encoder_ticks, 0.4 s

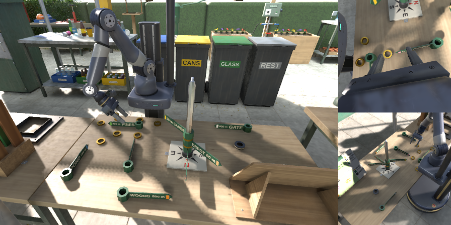R joints 32 44 106 39 63 20, 373 -49 166, -2 67 -74, 99 13 10, 65. Torso joints 439. Base. Camera 1164 308 729, -84 -11 -54, -13 99 0
2414,2548,3253,2491,2765,2271,65,439,0,0,2048

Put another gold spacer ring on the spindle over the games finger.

2530,2711,3089,2323,2880,2204,65,439,0,0,2048
